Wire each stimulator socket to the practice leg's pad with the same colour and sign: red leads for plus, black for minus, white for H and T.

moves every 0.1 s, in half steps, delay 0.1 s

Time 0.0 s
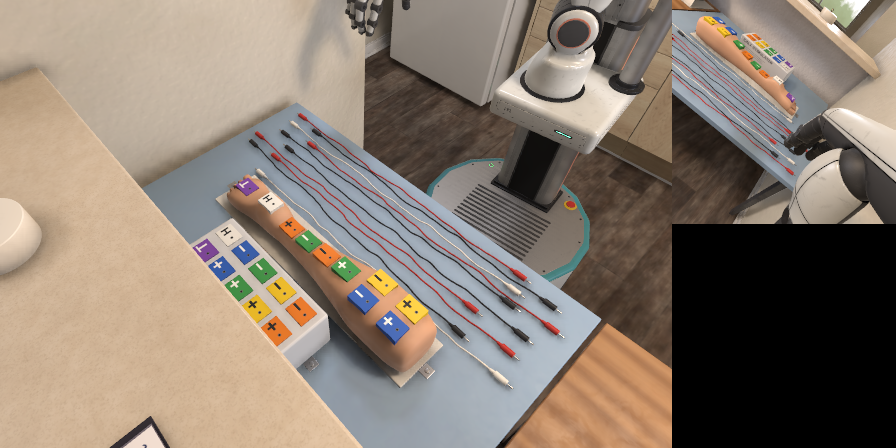C552 R527645534499600500433500426136t521485675i530648677m506649678r482650673l460647646e637555520

hold
Ri499500500m500498500
Ri497500500m500473498r500485502l500497502
Ri494500500m501437479r501441491l502469509
Ri493500499m502424446r502417458l509424494
Rm503447440r503432425l510415454
Rm502479458r502470436l506447436
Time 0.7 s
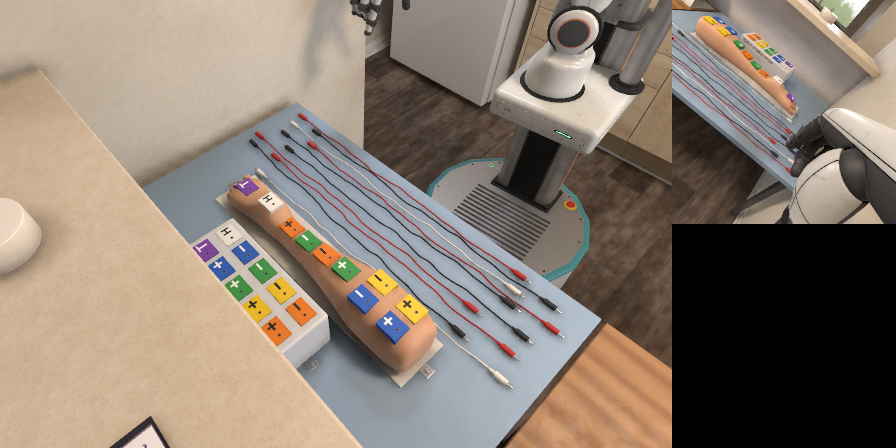C552 R527645534500600500433500426109t521484675i524647677m507583653r483587660l464607655e637555520

Rm501495484l501486452
R501500498m500498491r501500492l500501482
Ri500501500m500500494r501500497l501502492
R502498487t500506501i500496500
R502494467t500511501i500490500
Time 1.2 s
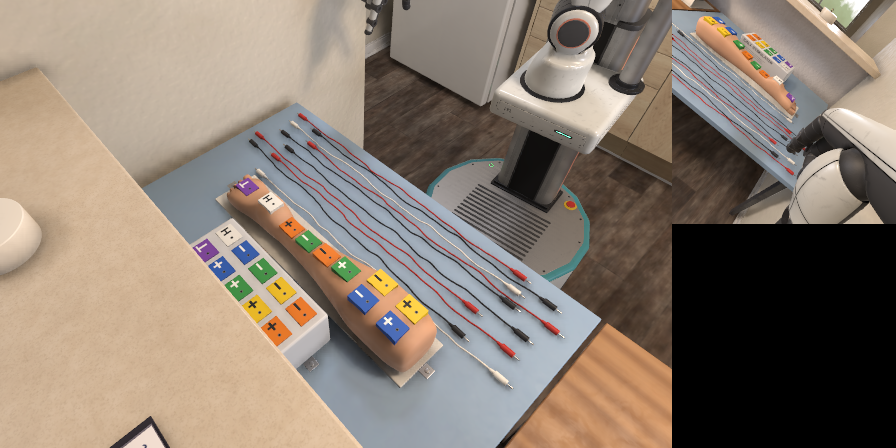C552 R527645534499600500433500426097t521484675i522643678m509562607r486557595l469554588e637555520

R504490439t500513501i500488500
R508488417t500513500i500489500
R508486403t500512500i500488500
R508488400t500512500i500489500
R508488400t500513500i500489500
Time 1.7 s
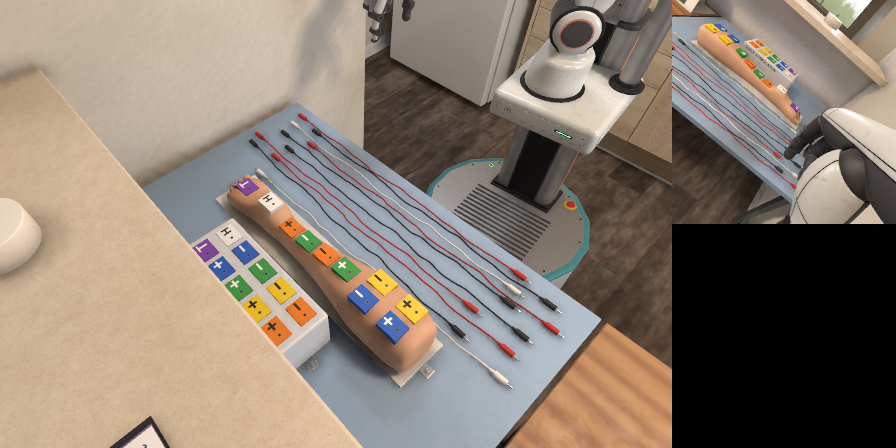C552 R528643516500600501433500426069t522503677i522626678m509562606r486557594l470555585e643555517

R508486403t500512500i500488494
R506486401t500510499i499488489
R506486401t500509493i501489481
R506486401497500500500t500510485i502490484
R508486400t500507486i502490491
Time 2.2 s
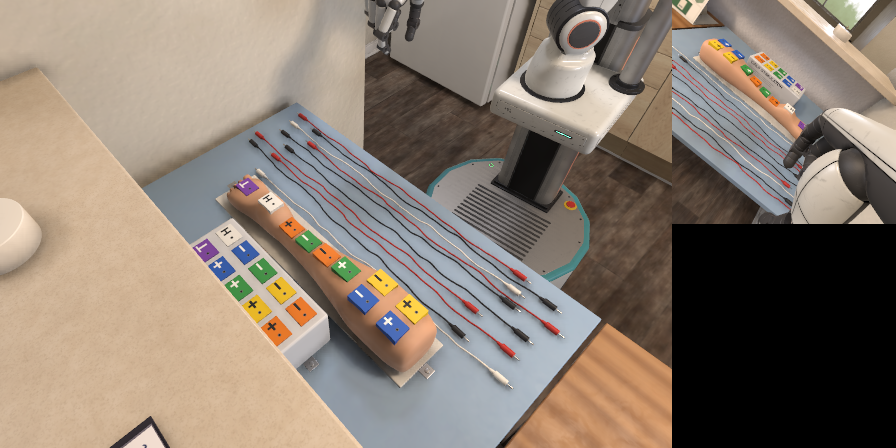C552 R530640490500600501433501426040t522522675i522605666m509562606r486557594l470555585e650555517

R508486403i501490498
R506486401t501506492i501489500
R506488416t503511494i501494500
R505492435t502511495i500496499
R502494462t501508498
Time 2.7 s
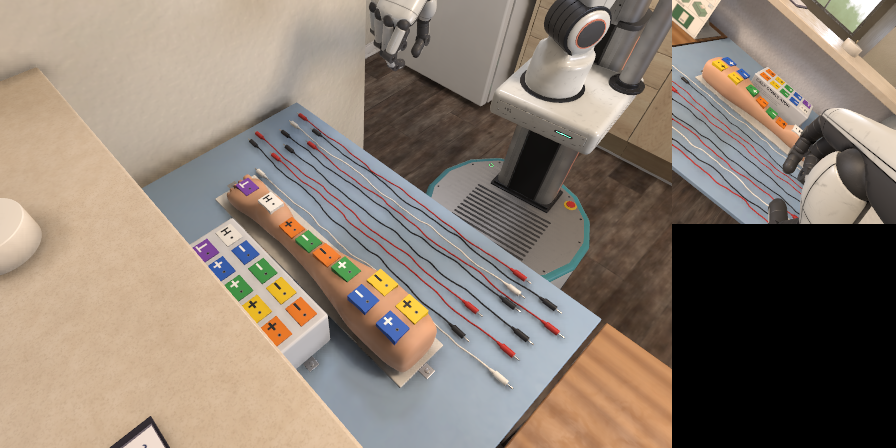C552 R532636463500600501433501426020t523534656i525590657m509562606r486557594l470555585e648555518

R500496486
Ri500498500
Rt500502500
R500500500t500502500i500499500
R500500500t500499500i500499500
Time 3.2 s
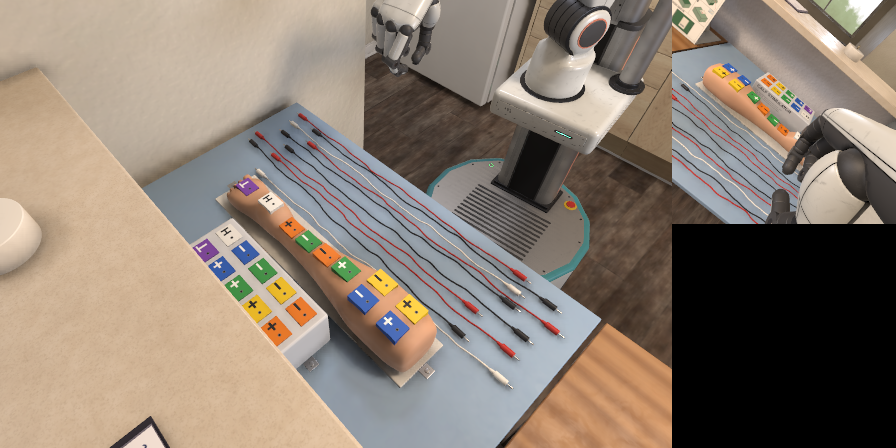C552 R532635458500600500433500426011t524543655i525588657m509562606r486557594l470555585e648555518

Rt501503499i501495498m500500498r500500498l500500498 B501499500
Rt500501499i500498499m500500499r499500500l500500499 B507495498
Rt501505499i501496498m500500498r500501498l500500498 B516488494
Rt500501501i500502501m500500502r500500501l500500501 B527480491
Rm500500502r500500501 B537473488
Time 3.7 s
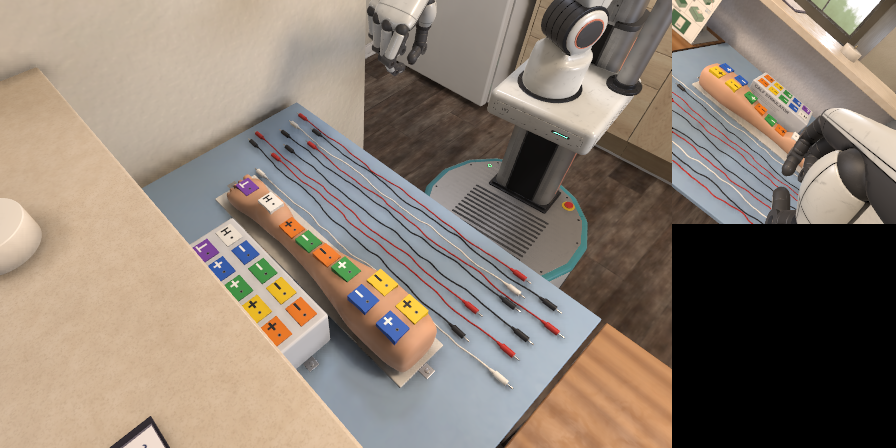C552 R529635459499600500432499426007t525545654i525585656m509562604r486557593l470555584e644555518

B544467486
B548464484
B550463484
B548464484
B545466485
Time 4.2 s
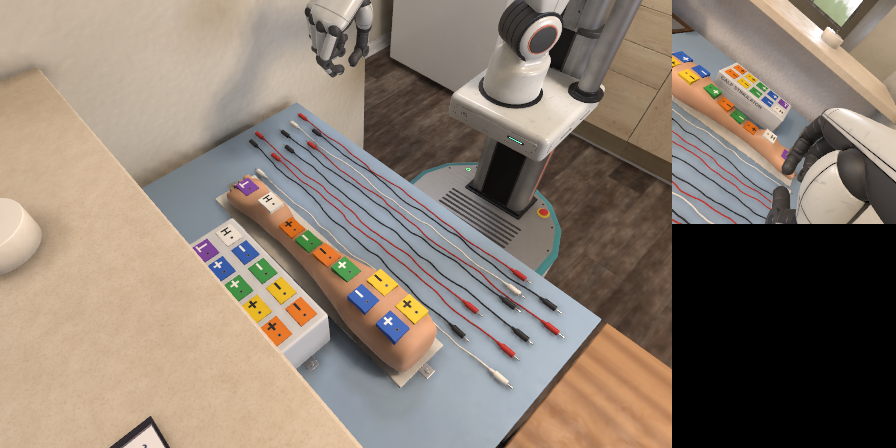C552 R496636460500600500429500430007t525546655i525587657m509562606r486557594l469555585e615555513

B539470487
B531477490
B522484493
B510493497
hold
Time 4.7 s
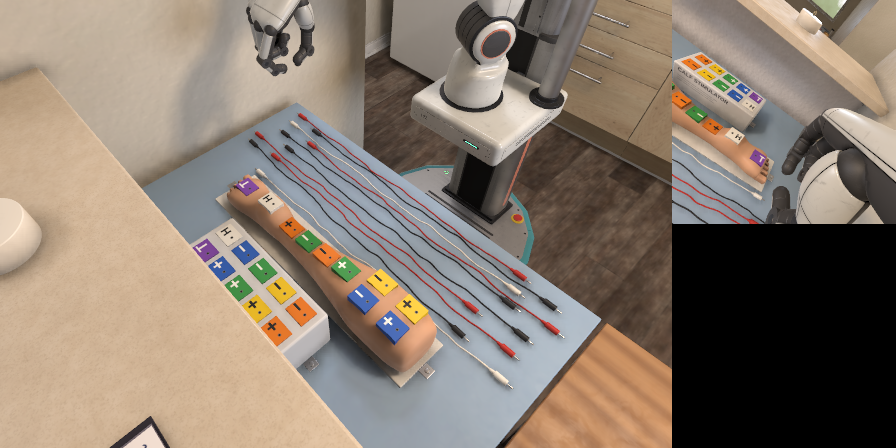C552 R469636462500600500426500433007t525546655i525587657m509562606r486557594l469555585e590555510

hold
hold
hold
hold
hold
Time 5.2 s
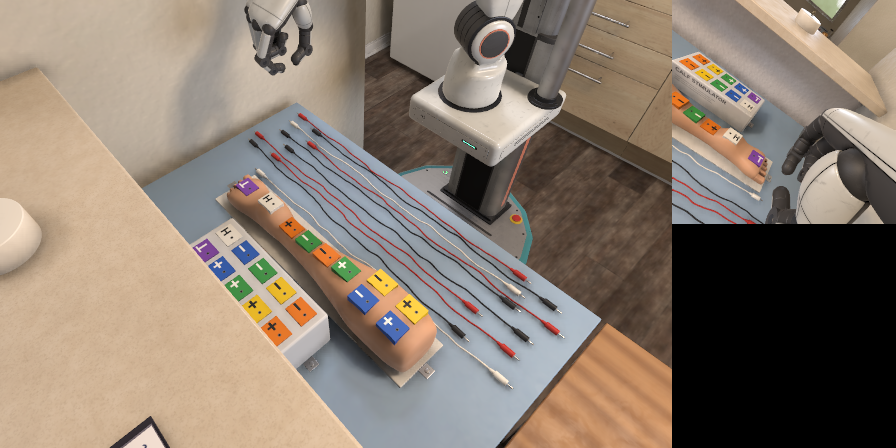C552 R469636463500600500426500433007t525546655i525587657m509562606r486557594l469555585e589555510

hold
R502504501
R502516501e500518500
R500532500e500536500
R500546500e498546499
R500552500e498542499
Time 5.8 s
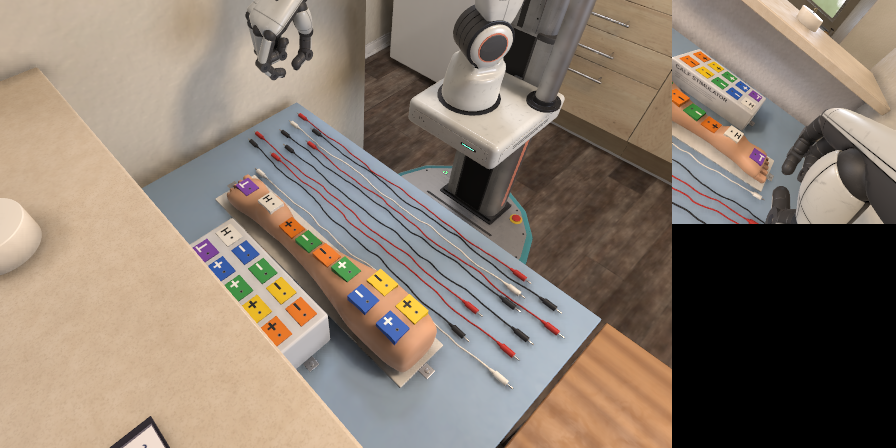C552 R469640463500600500426500433007t525546655i525587657m509562606r486557594l469555585e589559510

R502550501e498542499
R502542501e500542500
R502538501e502542501
R500538500e500540500
R499536502e500540500
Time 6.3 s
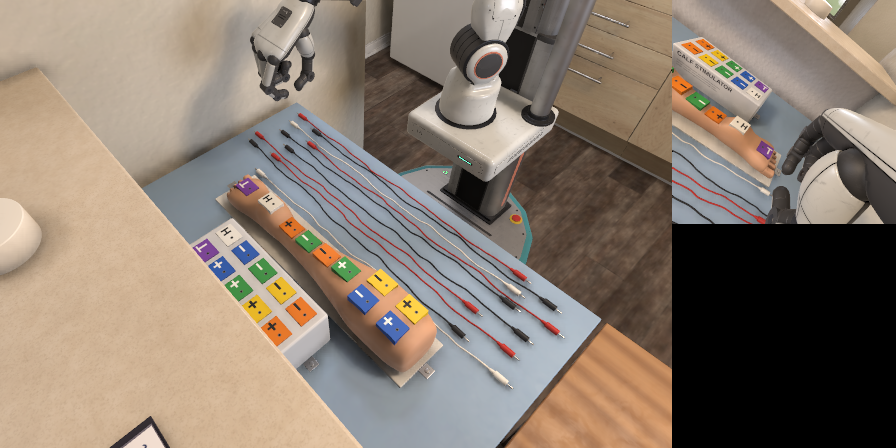C552 R469653462500600500426500433007t525546655i525587657m509562606r486557594l469555585e589570510

R499538502e500542500
R502536501e502544501
R502526501e502538501
hold
hold
